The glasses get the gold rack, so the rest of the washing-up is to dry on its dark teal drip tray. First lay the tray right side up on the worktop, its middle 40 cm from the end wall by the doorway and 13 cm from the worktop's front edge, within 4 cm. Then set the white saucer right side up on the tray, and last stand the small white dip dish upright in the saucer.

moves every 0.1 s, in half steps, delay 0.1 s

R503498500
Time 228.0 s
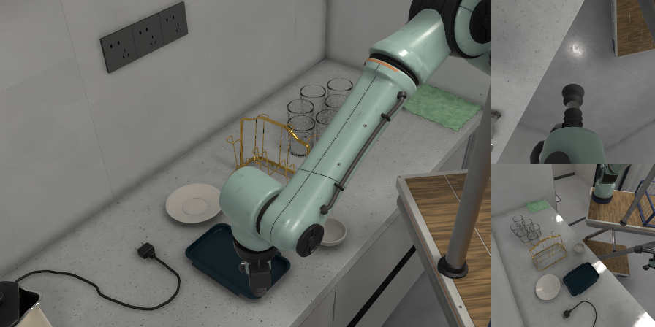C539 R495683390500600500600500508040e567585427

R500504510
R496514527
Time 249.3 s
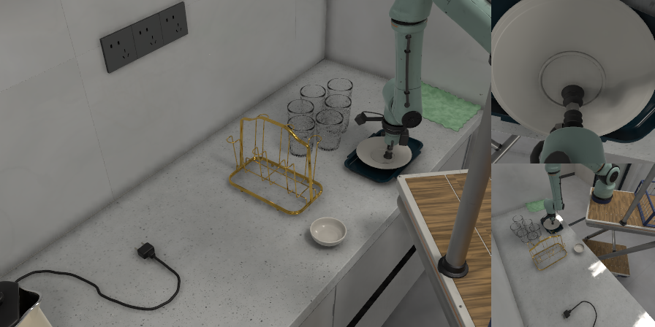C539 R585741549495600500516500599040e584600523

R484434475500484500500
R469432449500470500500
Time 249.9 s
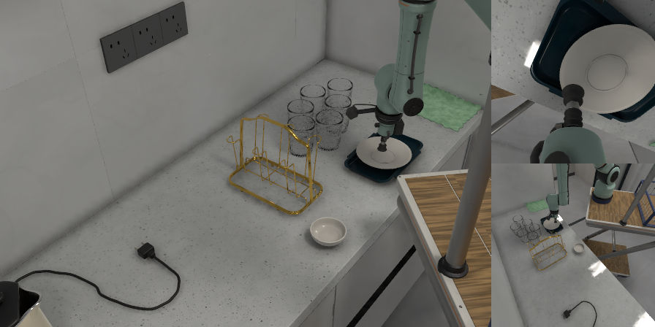C539 R576723535496600500490500599040e587582510

R443482411501462498500
R445488412501462498500
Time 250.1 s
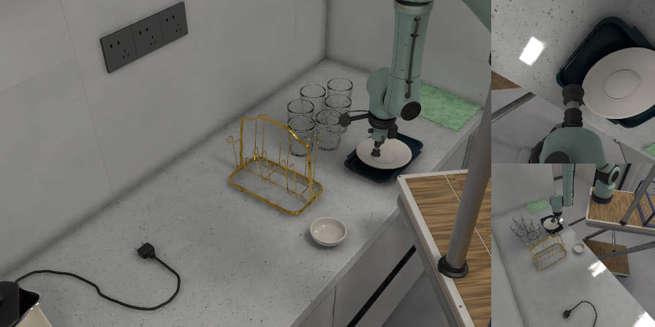C539 R569721526496600500476499597040e582580501

R443490411500464497500
R443490414500464497500
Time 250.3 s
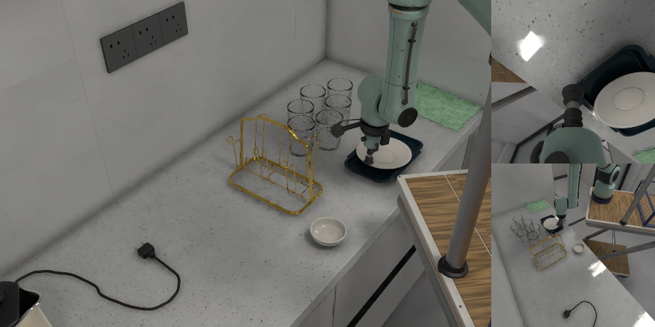C539 R563720516497600500462499592040e578579492

R443492414501464498500
R443494411501464498500
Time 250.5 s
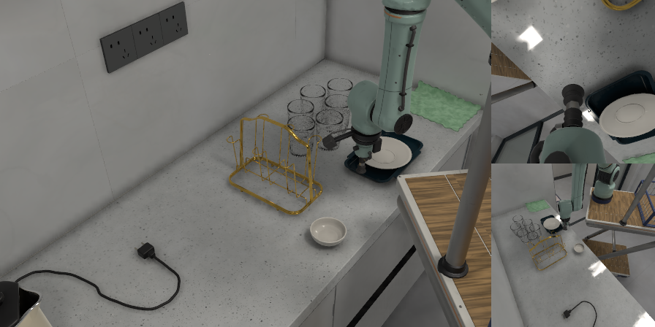C539 R557719507498600500449499586040e576577487

R445498412500462497500e488502477
R445506415500464497500e484510488
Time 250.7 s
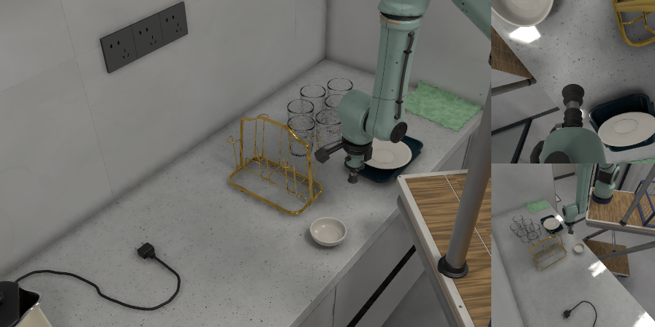C539 R550718497499600500438499578040e574577481

R447522416500478500500e467526468
R453536424500490500500e453536447
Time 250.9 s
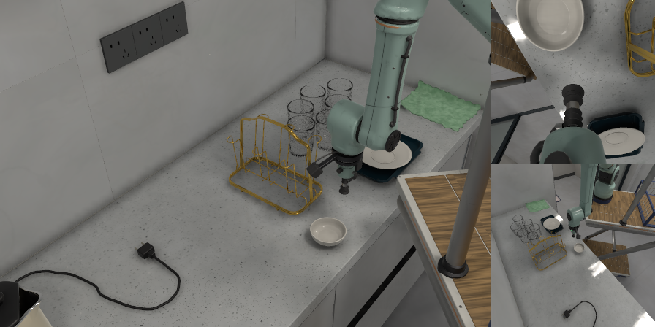C539 R544719487500600500427500569040e572578480

R467542448e452540438
R481540472e459538442
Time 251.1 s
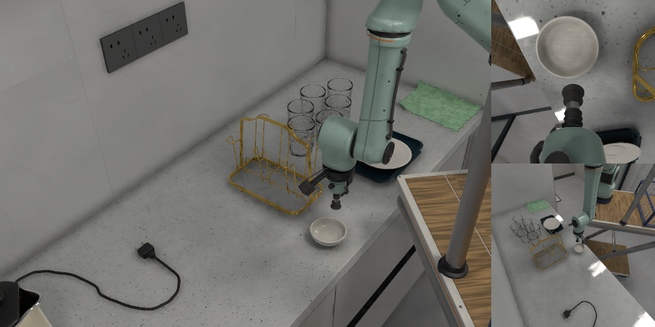C539 R538723479501600500424500565040e567583474

R493524487e478522464
Re493506487
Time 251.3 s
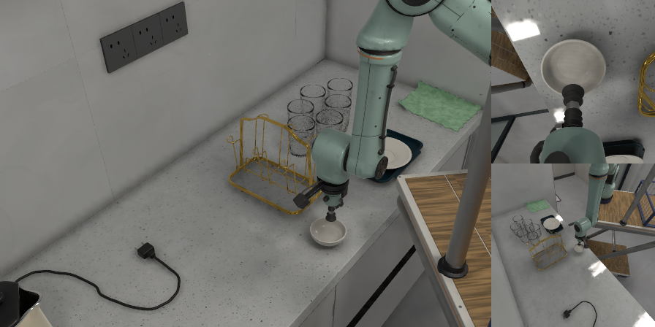C539 R536728476501600500424501565040e562587468

hold
hold
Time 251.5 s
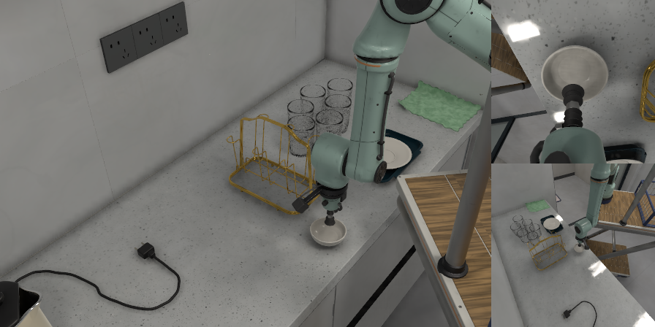C539 R536729475501600500424500565040e561588467

R500522500
R500546500
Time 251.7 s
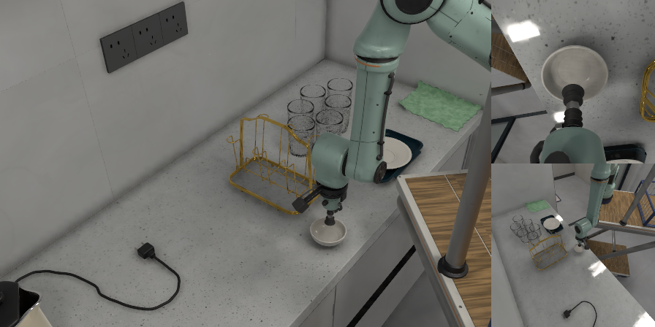C539 R536729475501600500424500565040e561588467

R498550499e464550446
R500542500502500501460e472546449
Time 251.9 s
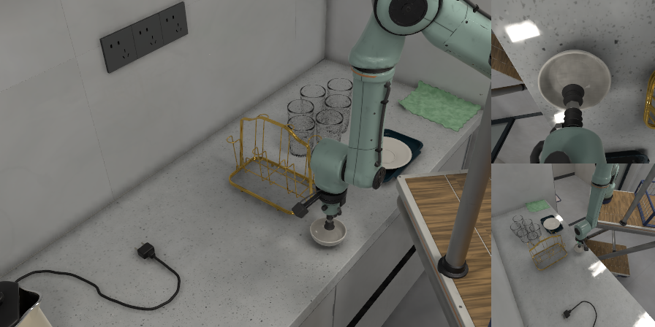C539 R535734475501600500424501565040e558593463

R500530500e481534467
R500518500499500502500e488522480
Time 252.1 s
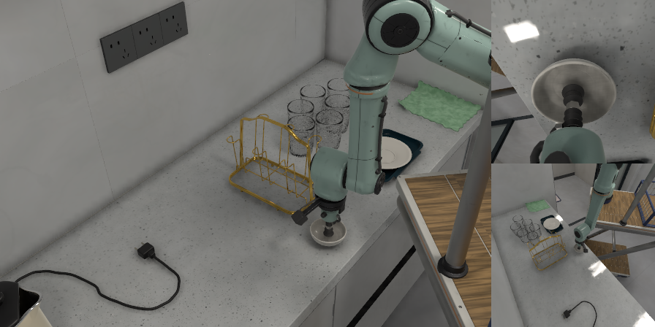C539 R535739475501600500424500565040e554598457

Re495510491
hold
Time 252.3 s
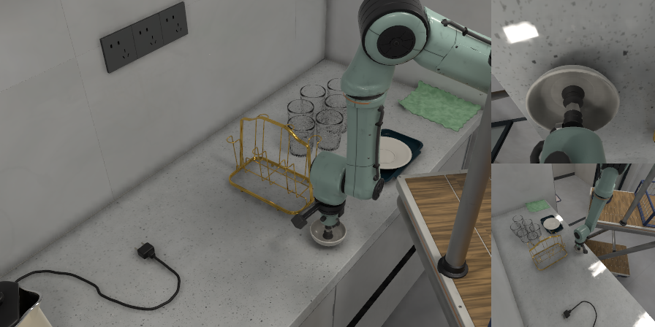C539 R535741475500600500424500565000e553600455

hold
R503482500
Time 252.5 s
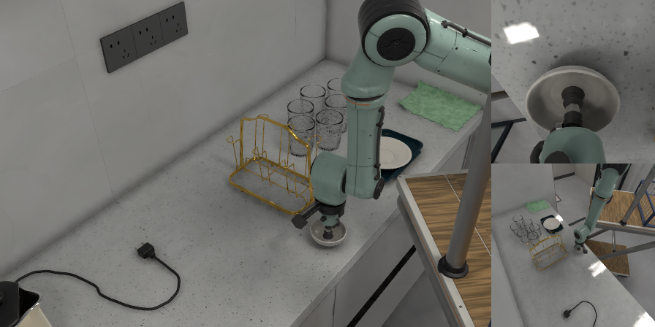C539 R535742475500600500424500565000e553600455

R506460505
R517446527
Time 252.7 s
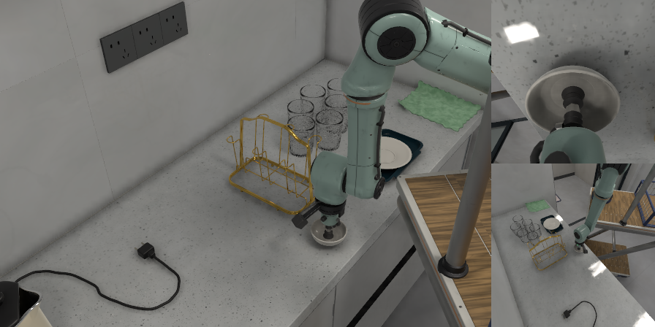C539 R535740475500600500424500565000e554599456

R531440548
R544446566
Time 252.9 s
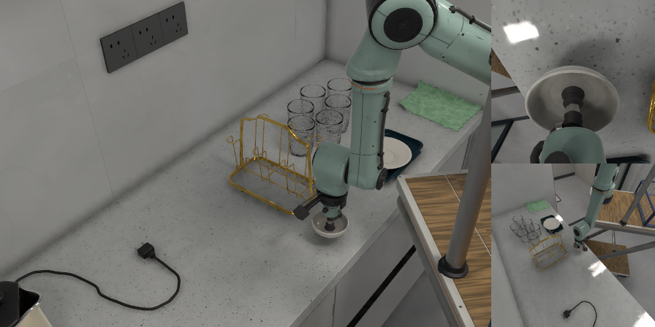C539 R537734478500600500424500565000e557593461

R551458577
R555468582
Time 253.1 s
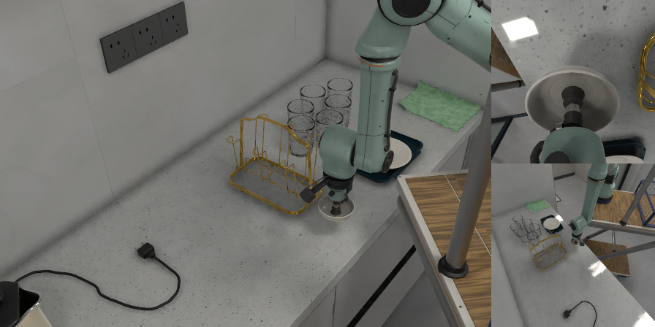C539 R542728485500600500424500565000e562587468

R556476583
R555482585
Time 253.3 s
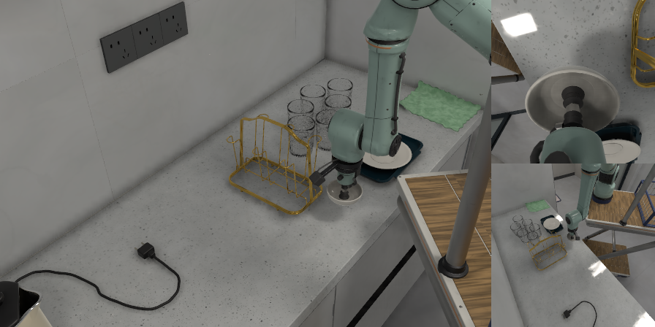C539 R548725494500600500424500565000e566583476

R557486586
R557486586e539490567
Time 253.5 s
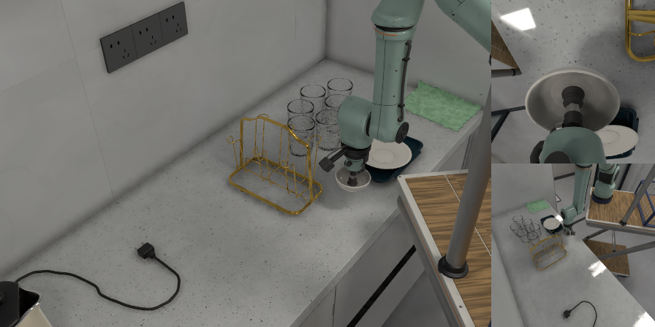C539 R554723504500600500424500565000e570582483

R557486586
R557490586e536496557
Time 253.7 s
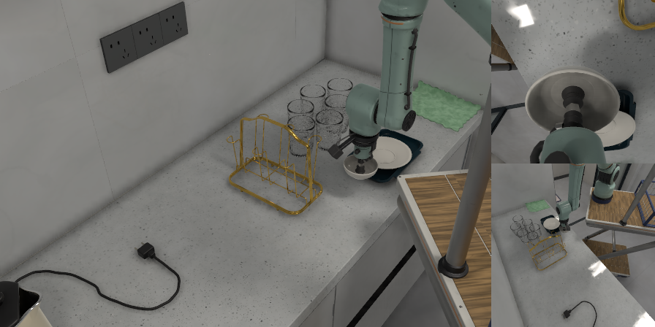C539 R560722514500600500424500565000e575580490

R557492586e523504542
R555500585
